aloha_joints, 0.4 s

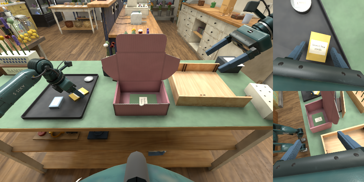R joints 85 62 -63 81 -55 91 -58, 496 -281 258, 6 71 -71, 100 -9 0, 110. L joints 49 49 -41 83 -110 80 -18, 569 316 28, 30 -25 -92, -62 -78 1, 76. Torso joints 361. Base. Head 0 42. Camera 113 0 455, 74 0 -67, 0 -100 0
[0.863, 0.848, -0.710, 1.450, -1.927, 1.397, -0.314, 0.69, 1.490, 1.077, -1.094, 1.418, -0.965, 1.589, -1.019, 1.00, 0.361, 0.000, 0.000, 0.000, 0.001, 0.739]

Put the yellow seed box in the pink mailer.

[0.856, 0.834, -0.718, 1.431, -1.938, 1.376, -0.322, 0.69, 1.490, 1.076, -1.094, 1.417, -0.966, 1.589, -1.020, 1.00, 0.361, 0.000, 0.000, 0.000, 0.004, 0.739]
